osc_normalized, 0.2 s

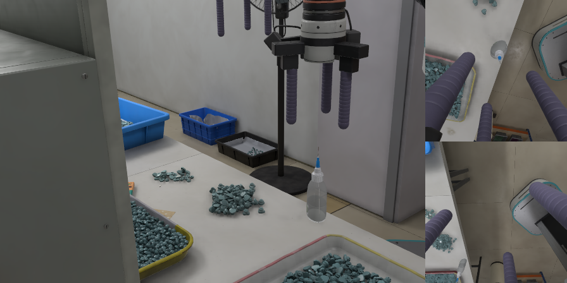R 592 37 274, 0 0 -100, 0 -100 0, 116. L 432 492 195, 0 0 -100, -26 -97 0, 80. Camera 484 1274 446, 15 -92 -35, -99 -15 -5

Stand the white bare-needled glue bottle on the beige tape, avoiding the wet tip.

[-0.004, 0.002, 0.000, 0.000, 0.000, 0.000, -1.00, 0.011, -0.036, -0.116, -0.002, 0.003, -0.198, -0.38]
